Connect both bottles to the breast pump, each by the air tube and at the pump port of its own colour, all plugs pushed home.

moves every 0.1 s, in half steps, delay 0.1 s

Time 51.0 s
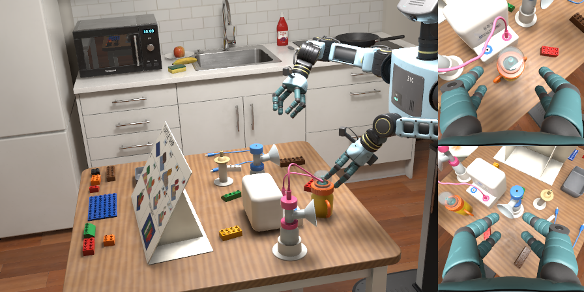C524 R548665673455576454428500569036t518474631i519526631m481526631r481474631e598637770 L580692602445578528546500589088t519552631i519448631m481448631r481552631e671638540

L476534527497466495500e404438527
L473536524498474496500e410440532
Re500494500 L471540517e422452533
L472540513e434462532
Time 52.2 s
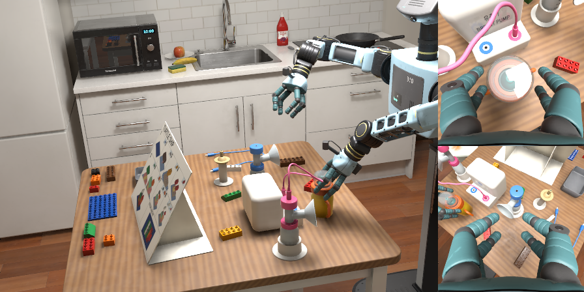C524 R548665673455576453428500569036t518474631i519526631m481526631r481474631e598636770 L571705607444581516528500596084t519549631i519450631m481450631r481550631e646623548

Lt500488500i500511500m500511500r500489500
Lt500494500i500511500m500510500r500489500
Lt500495500i500504500m500505500r500496500
Lt500500499i500505500m500499500r500495500
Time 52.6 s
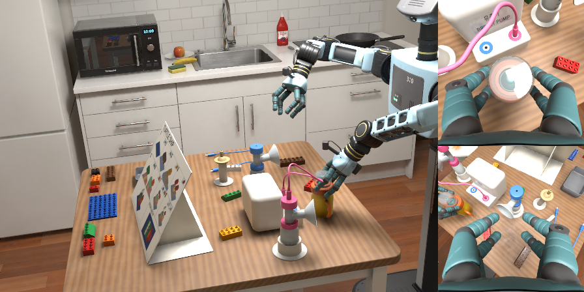C524 R548665673455576453428500569036t518474631i519526631m481526631r481474631e598636770 L571705607444581516528500596059t519537631i519462631m481462631r481537631e646623548

Lt500497500i500503500m500503500
Lt500494499i500509499m500510499r500491499
Lt500490499i500514498m500516498r500486498
Li500514498
Lr500486498
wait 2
L501496501
L503494503
L506492508
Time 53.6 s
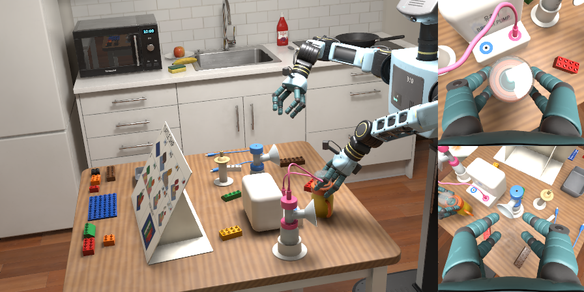C524 R548665673455576453428500569036t518474631i519526631m481526631r481474631e598636770 L571705607444581516528500596054t519535631i519465631m481463631r481536631e646623548

L514490515
L521492524e489488509
L526494531i500508499m500513498r500487498e484480515
L527498532t500497499i500507499e481482515
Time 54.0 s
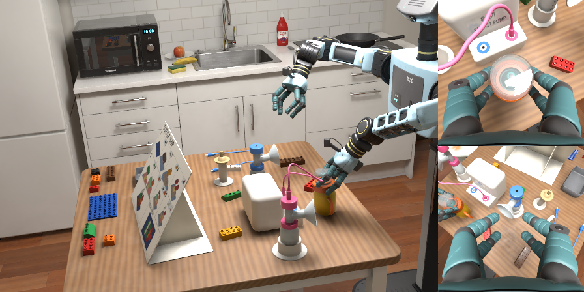C524 R548665673455576453428500569036t518474631i519526631m481526631r481474631e598636770 L573703610444581516528500596048t519532630i519468631m481463631r481536631e646622549

L526500531m500512498r500488498
L520504523t500497500i500506499
L515506516i500507499m500513498r500487498
L507508507t500496500i500508499r500486498
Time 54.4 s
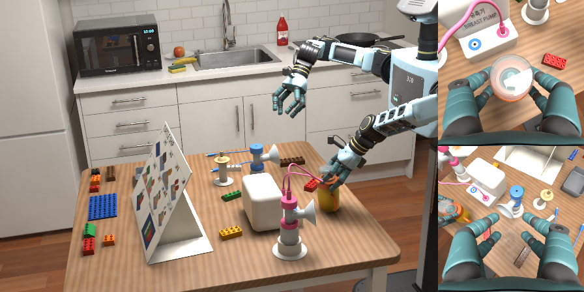C524 R548665673455576453428500569036t518474631i519526631m481526631r481474631e598636770 L576704615444581516528501596048t519532630i519468631m481463631r481537631e643620551

L504506504
Li500507499
L501506501r500487498
Li500506499m500512498
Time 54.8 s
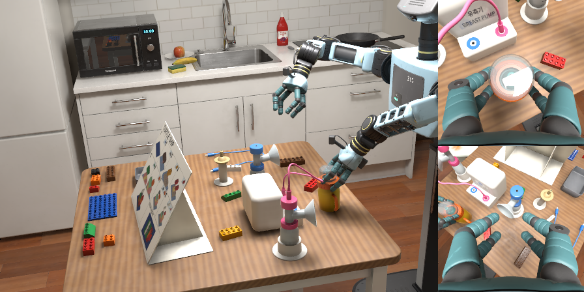C524 R548665673455576453428500569036t518474631i519526631m481526631r481474631e598636770 L577704615443581516528501596048t519532631i519468631m481463631r481536631e642620551

Lt499497500m500511499
Lr500488499
Li500506500
Lt500499500i500503500m500506500r500494500
Lt501500500i500499500m500501500r500500499
Lt500502500i500498500m500498500r500502500
Lt500505500i500496500m500496500r500504500
Lt499513500i500488500m500490500r500510500
Lt499522500i500480500m500484500r500515500
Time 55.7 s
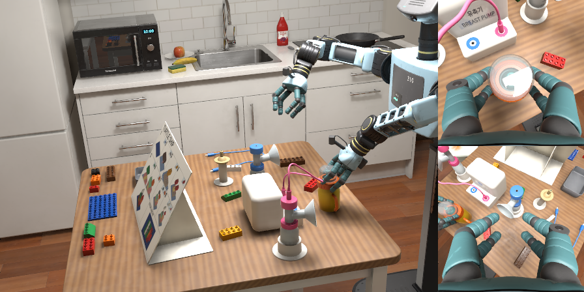C524 R548665673455576453428500569036t518474631i519526631m481526631r481474631e598636770 L577704615443581516528501596051t519534630i519466630m481460631r481539631e642620551

Li500479500m500488500r500510500
Lt500508500i500483499
Lt500499501i500492500m500501500
Li500502501
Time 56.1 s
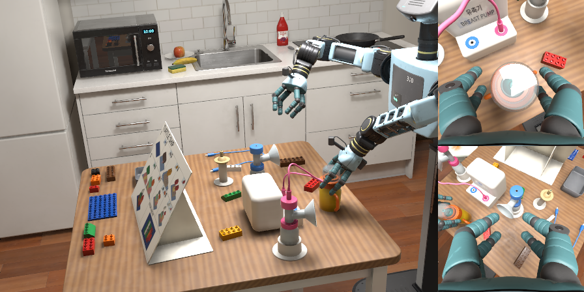C524 R548665673455576453428500569036t518474631i519526631m481526631r481474631e598636770 L577705615444581516528501596092t519553631i519444630m481447631r481550631e642621551

L503494500t500498500i500506501
L503484500500500497500i500506501
L503466500500500494500i500504500
L503442500498500493500
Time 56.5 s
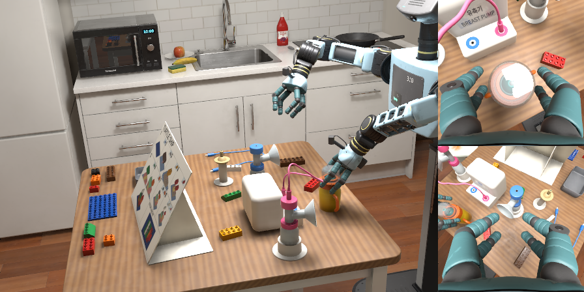C524 R548665673455576453428500569036t518474631i519526631m481526631r481474631e598636770 L577704615444582516528500596086t519550631i519448631m481449631r481550631e642620551

L504420498498500490500t500488500i500511500m500511500r500489500
L503400497498498490500i500512500m500512500
L493392493498496496500t500488500i500512500m500511500r500489500
L473392492500492503500t500488500i500512500m500511500r500489500
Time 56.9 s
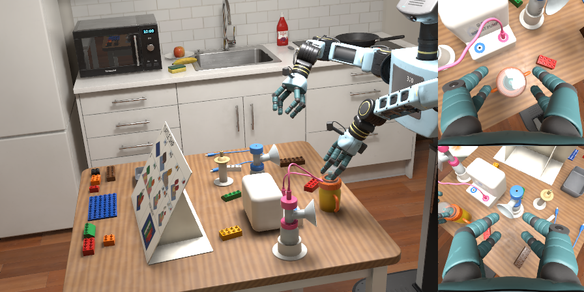C524 R548665673455576453428500569036t518474631i519526631m481526631r481474631e598636770 L577690615448584515527500596066t519540631i519458631m481458631r481542631e647612552

L453398487503490511500t500488500i500512500m500512500r500488500e522480506
L435406485504488517500t500493500i500512500m500512500r500488500e507486507
L435420485505488518500t500495500i500505500m500505500r500495500
L448440489502490515500t500497500i500505500m500505500r500495500
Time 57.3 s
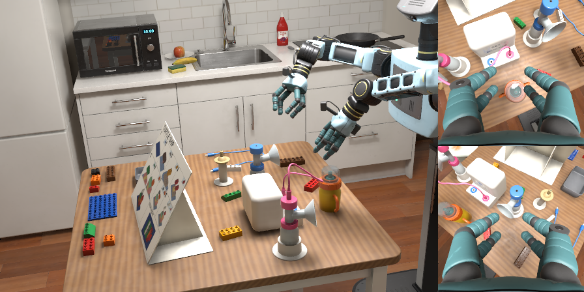C524 R548665673455576453428500569036t518474631i519526631m481526631r481474631e598636770 L569674613443581513522500598042t519529631i519470631m481470631r481530632e652607553

L467460492502492510500t500496499i500505499m500505499r500495499
Lt500499500i500501500m500501500r500499500
L494490497502498504500i500501500m500501500r500499500
hold
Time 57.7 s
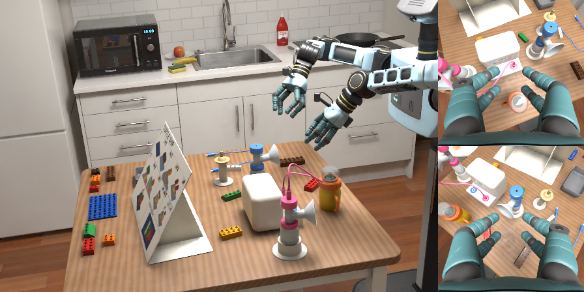C524 R548665673455576453428500569036t518474631i519526631m481526631r481474631e598636770 L563667611438578511517499598036t519526631i519474631m481474631r481526631e652605555

hold
hold
hold
B498496503
B494490507
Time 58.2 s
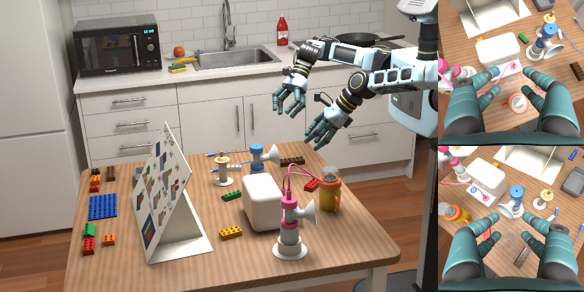C524 R548665673455576453428500569036t518474631i519526631m481526631r481474631e598636770 L563667611437577512517499598036t519526631i519474631m481473631r481527631e652605554

B490482513
B487475518
B483468523
B480462527
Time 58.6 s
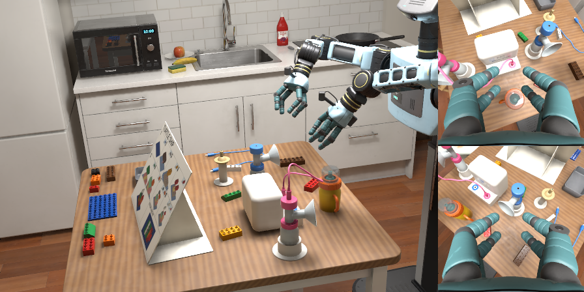C524 R550665675457577452425500567036t518474631i519526631m481526631r481474631e597636775 L567667614437577510514499599036t519526631i519474631m481473631r481527631e659605561

B477456531
B475451534
B473446537
B471443540
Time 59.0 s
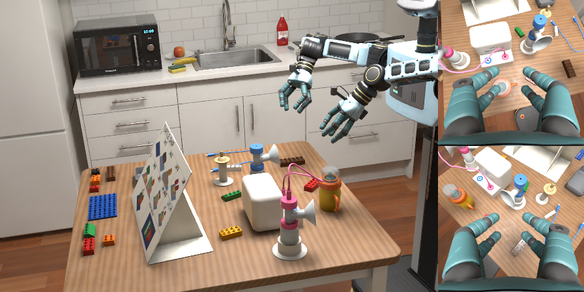C524 R556665684462577448420500559036t518474631i519526631m481526631r481474631e593636787 L579667625436577504505499600036t519526631i519474631m481473631r481527631e675605581

B469441542
B469439543
B469438544
B469438544
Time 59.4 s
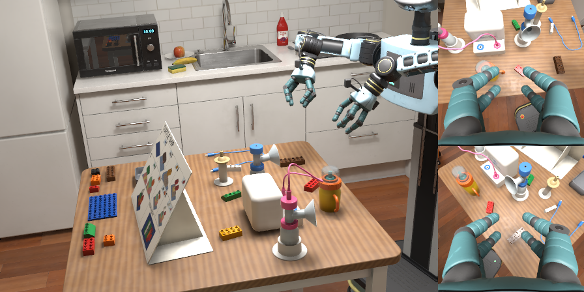C524 R563665698469576444413500549036t518474631i519526631m481526631r481474631e586636804 L593667641436577495492499600036t519526631i519474631m481473631r481527631e693606609

B469439543
B470440542
B471443540
B473447537
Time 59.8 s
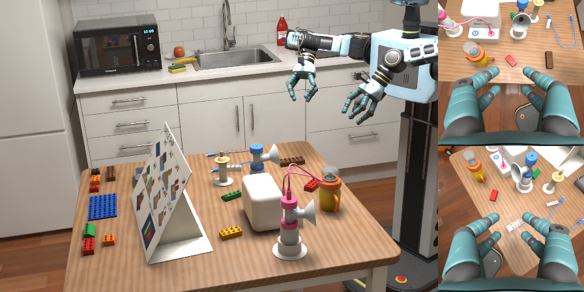C524 R567665711477576440407500537036t518474631i519526631m481526631r481474631e577636820 L605667660437577487479499598036t519526631i519474631m481473631r481527631e709605641

B475452534
B478457531
B481463527
B484470522
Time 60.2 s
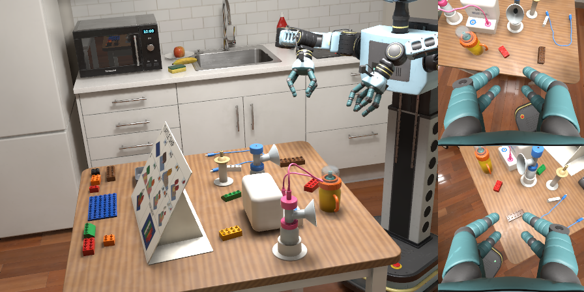C524 R570665723483576438404500527036t518474631i519526631m481526631r481474631e568636832 L612667676439577480468499595036t519526631i519474631m481473631r481527631e718605668

B487476517
B491483512
L504500498 B495491507
B498496503
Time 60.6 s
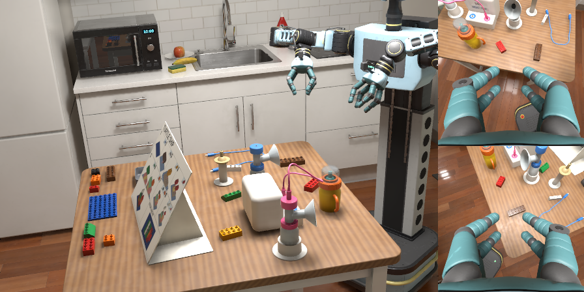C524 R570665729487576437402500521036t518474631i519526631m481526631r481474631e562636837 L616667684441577477463499593036t519526631i519474631m481473631r481527631e721606682

B498491505
B495481512
B492469521
B490459527
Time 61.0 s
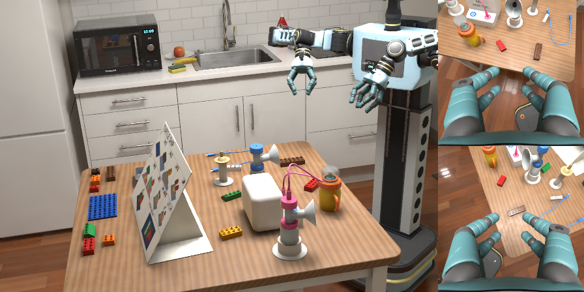C524 R571665729488577437402500519036t518474631i519526631m481526631r481474631e559636839 L617668685441577476461499592036t519526631i519474631m481473631r481527631e722605688

B489451532
B488445536
B487440539
B486439540
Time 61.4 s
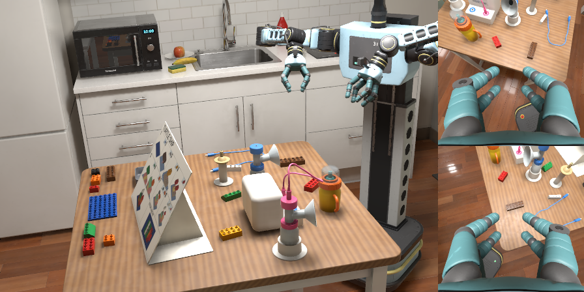C524 R566665739494576436400500510036t518474631i519526631m481526631r481474631e545636846 L616667699443577470453499588036t519526631i519474631m481473631r481527631e721605710

B486440539
B487443537
B489448534
R501500499 B490455530
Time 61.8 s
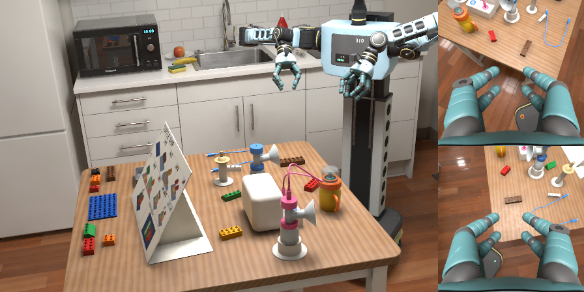C524 R559665749502576435400500498036t518474631i519526631m481526631r481474631e525636852 L613667715448577464442499582036t519526631i519474631m481473631r481527631e717606738

B492463524
B494474518
L507500498500500500500 B496485510
L507500498 B498494504
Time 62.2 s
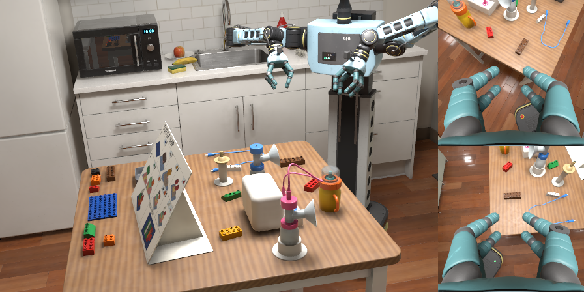C524 R553665754507576436401501490036t518474631i519526631m481526631r481474631e513636854 L610667725451577460436500577036t519526631i519474631m481473631r481527631e712606756

B501492505
B502482512
B503469520
B504459525
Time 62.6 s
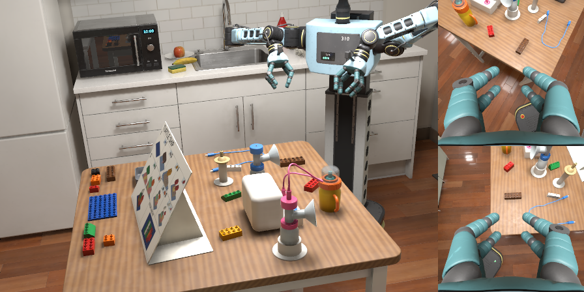C524 R554665753508577436401500488036t518474631i519526631m481526631r481474631e508636853 L611667725451577459434499575036t519526631i519474631m481473631r481527631e709605760

B505451530
B506445534
B507441537
B507440539
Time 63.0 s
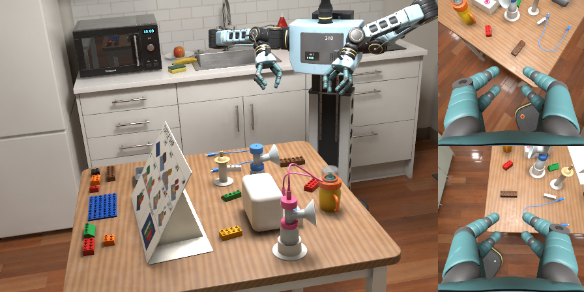C524 R541665755514576437402500479036t518474631i519526631m481526631r481474631e489636850 L601667732456577454428500569036t519526631i519474631m481473631r481527631e698605774

B507440539
B507442537
B506447533
B505454529
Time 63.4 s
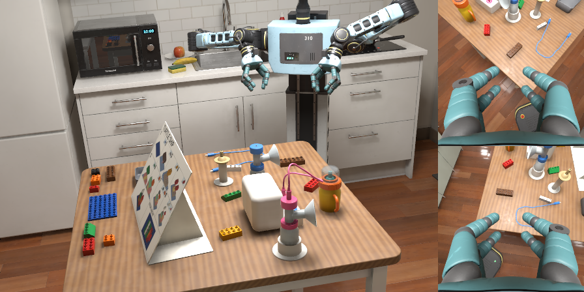C524 R529665753521576439405500467036t518474631i519526631m481526631r481474631e466636841 L591667738461577449420500560036t519526631i519474631m481473631r481527631e682605791

B504462524
B503472518
B502483511
B501493505
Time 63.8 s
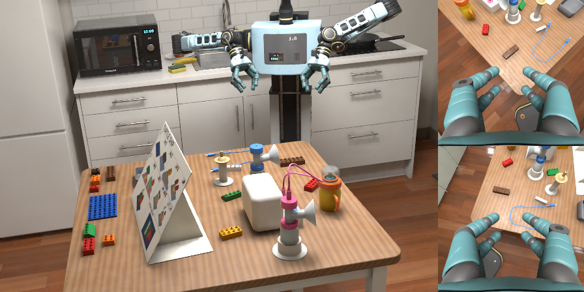C524 R520665751526576441408501460036t518474631i519526631m481526631r481474631e451636835 L583667741465577447416500554036t519526631i519474631m481473631r481527631e670605801

B502494504
B505486509
B509475517
B513465524
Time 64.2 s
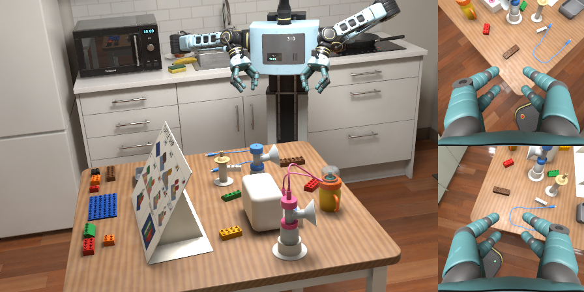C524 R520665750526577441409500458036t518474631i519526631m481526631r481474631e447636832 L583667741466577446415499552036t519526631i519474631m481473631r481527631e667605803

B516456529
B519449533
B521444537
B523441540
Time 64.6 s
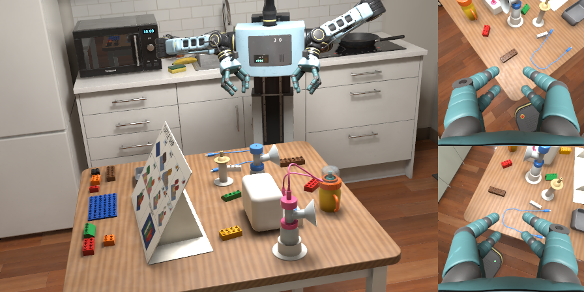C524 R509665742532576444413500451036t518474631i519526631m481526631r481474631e431636818 L573667739471577443411500545036t519526631i519474631m481473631r481527631e653605807

B524439542
B524439542
B523440541
B522443539
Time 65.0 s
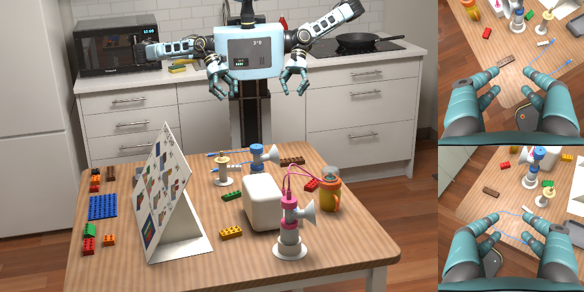C524 R498665730539576448420500440036t518474631i519526631m481526631r481474631e411636795 L562667734478577440406500533036t519526631i519474631m481473631r481527631e632605813

B520447536
B518453532
B515461526
B511469520
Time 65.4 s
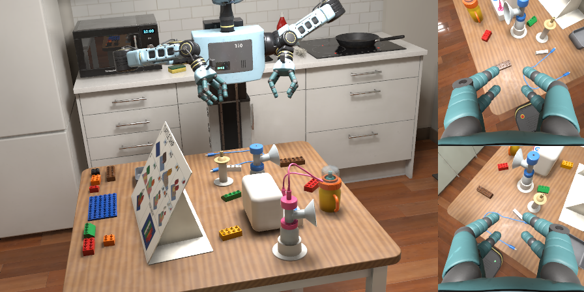C524 R489665718544576453427501432036t518474631i519526631m481526631r481474631e396636773 L552667729485577438403500523036t519526631i519474631m481473631r481527631e613605815

B508479514
B504489508
hold
hold
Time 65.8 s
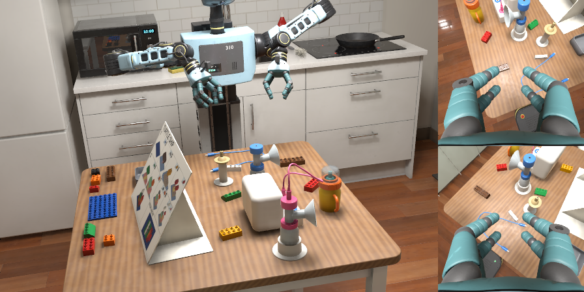C524 R485665712547576455430501428036t518474631i519526631m481526631r481474631e390636763 L548667726488577438402500518036t519526631i519474631m481473631r481527631e606606816

hold
hold
hold
hold
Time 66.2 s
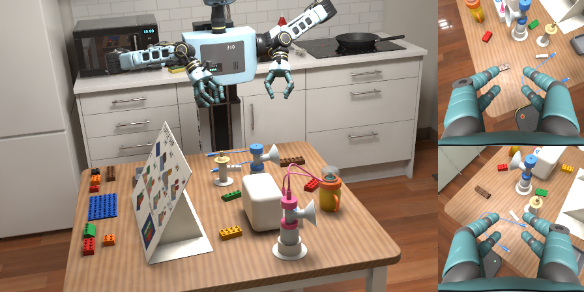C524 R487665713546576455430500428036t518474631i519526631m481526631r481474631e390636763 L549667727488577437402499518036t519526631i519474631m481473631r481527631e606605816

hold
hold
hold
L509500502502494504500
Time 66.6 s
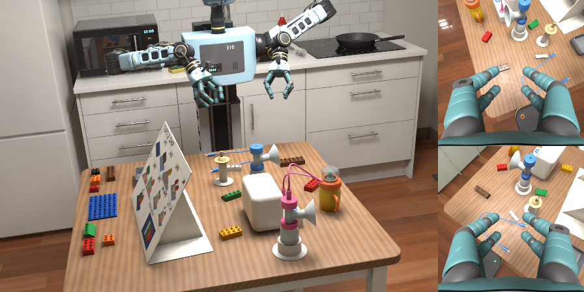C524 R486665712546576455430500428036t518474631i519526631m481526631r481474631e390636763 L548667727488577437402500518036t519526631i519474631m481473631r481527631e606605816

L526504504506482511500
L556510510514464520500e517512523
L586518518522442536500e525518538
L611524529530422551500e533530556
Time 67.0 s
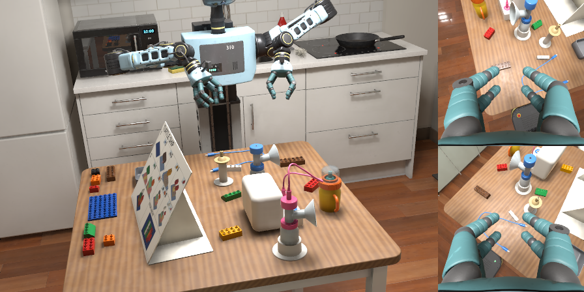C524 R486665712546576455430500428036t518474631i519526631m481526631r481474631e390636763 L552668727489579439401494509036t519526631i519474631m481473631r481527631e607607817

L630534541535404563500e541546569
L639542552538390574500e545566578
L637554560541384583500e546588581
L616568566543384587500e541612577
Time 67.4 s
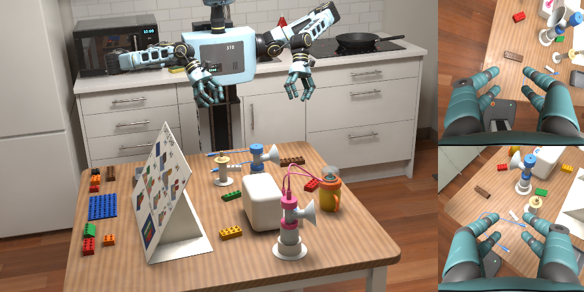C524 R486665712546576455430500428036t518474631i519526631m481526631r481474631e390636763 L573673733490585448417464458036t519526631i519474631m481473631r481527631e614614829

L580588566549390589500e533636562
L530604562556402593500e520654537
Re503498497 L474614550562418593500e508666509
L418616534566438586500e489674474
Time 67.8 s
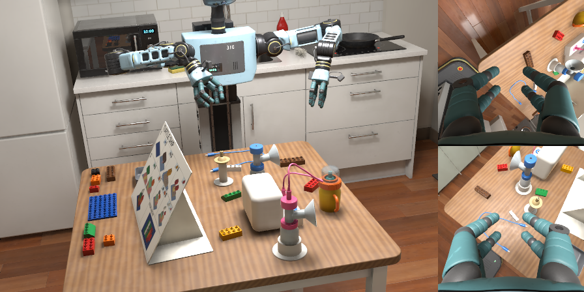C524 R486665713546576455430500428036t518474631i519526631m481526631r481474631e390636763 L588686744473587460483455413036t519526631i519474631m481473631r481527631e620637841

L368606516568462571500e471672436
L330588495564486549500e452664395
L308566478555504525500e434638361
L299544470544518502500e419602339
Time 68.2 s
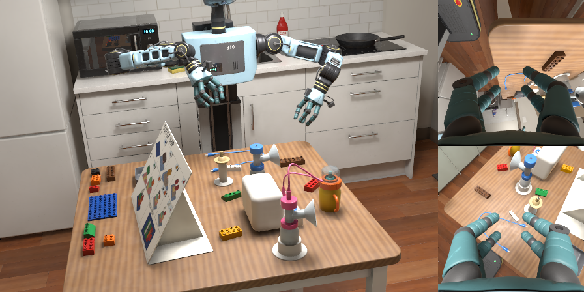C524 R487665713546577455430500428036t518474631i519526631m481526631r481474631e390636763 L571705748443580480524492403036t519526631i519474631m481473631r481527631e617665834

L301524470533526481500e406564330
L310504475522530466500e396528329
L329490481512530454500e389498336
L351480487500526446500e389474355
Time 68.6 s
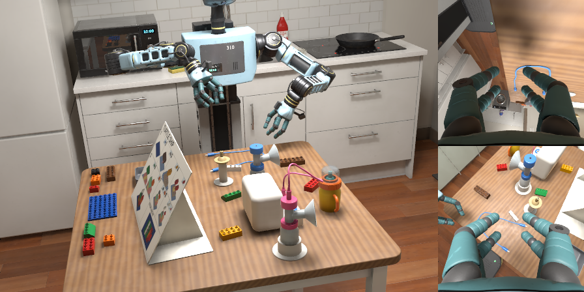C524 R486665712546577455430500429036t518474631i519526631m481526631r481474631e390636763 L538711742446584506512515402036t519526631i519474631m481473631r481527631e603679806

L378474490491522444500e392456374
L402472493484516443500e401448398
L425472494482512449500e411450420
L445474496479508457500e427452440
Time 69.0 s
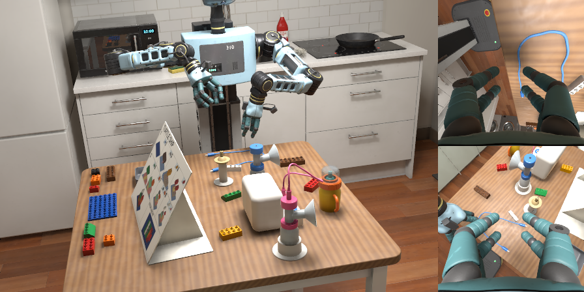C524 R486665712546576455430500428036t518474631i519526631m481526631r481474631e390636763 L516708740476597511502512401036t519526631i519474631m481473631r481527631e585673784

L461478495481506467500
L479484497486504480500
L490490499494502489500
hold
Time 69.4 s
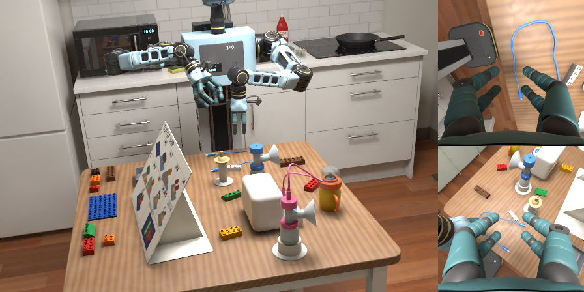C524 R486665712546576455430500428036t518474631i519526631m481526631r481474631e390636763 L509705738498600501500501400036t519526631i519474631m481473631r481527631e575666775

L500498503499500499500
hold
hold
hold
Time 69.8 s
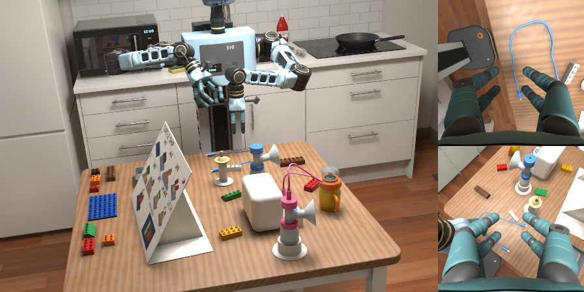C524 R486665712546576455430500428036t518474631i519526631m481526631r481474631e390636763 L508704738500600500499500400036t519526631i519474631m481473631r481527631e574665775

hold
hold
L503500503
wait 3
R501506499501496501500 Le501494499
R501514496503488505500
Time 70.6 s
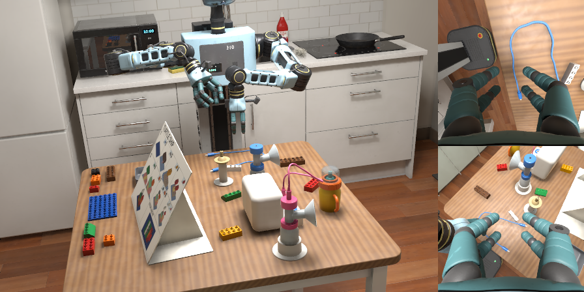C524 R486665712546576455430500428036t518474631i519526631m481526631r481474631e390636763 L508704738500600500499500400036t519526631i519474631m481473631r481527631e574666775

R498526490508478509500 Le505484497
R496534486511470512500
R496542480511464515500 Le505484497
R495548479511460518500
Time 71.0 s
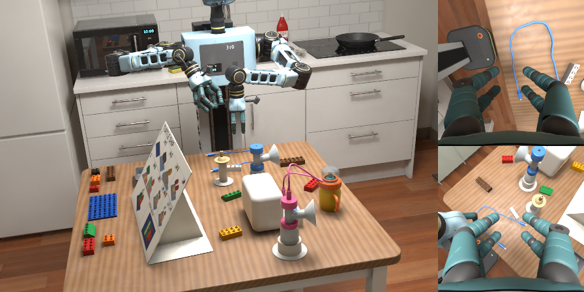C524 R486670710547581465440500420036t518474631i519526631m481526631r481474631e391637762 L508704738500600500499500400036t519526631i519474631m481473631r481527631e574664774

R495550479510458519500 L502500504
R495550479511458521500
R496550478508458521500
R496550478508458521500
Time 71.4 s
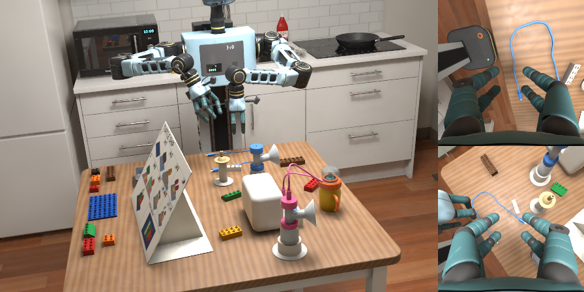C524 R484678707544588481461500408036t518474631i519526631m481526631r481474631e395639759 L508704738500600500499500400036t519526631i519474631m481473631r481527631e575663774

R496550478505458521500
R497550479504458522500
R496550480503458524500
R496550480501458523500
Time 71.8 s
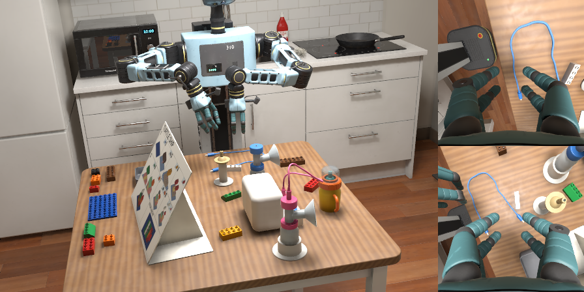C524 R483687703536593495485500401036t518474631i519526631m481526631r481474631e402641754 L508704738500600500499500400036t519526631i519474631m481473631r481527631e575663774

R496550480500458524500
R496550480498458523500
R496550480497458524500
R496550480496458523500
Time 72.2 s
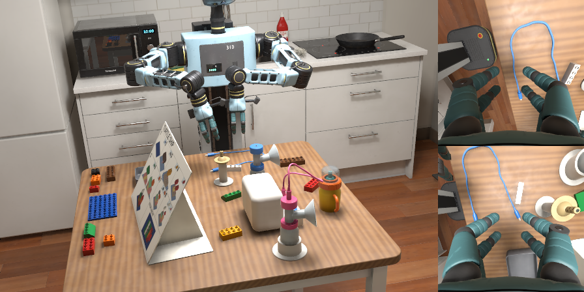C524 R482696699524597502509500400036t518474631i519526631m481526631r481474631e411643750 L508704738500600500499500400036t519526631i519474631m481473631r481527631e575663774

R496550480494460522500e552506484
R496550480494460522500
R496548480491460522500
R498546482490462520500
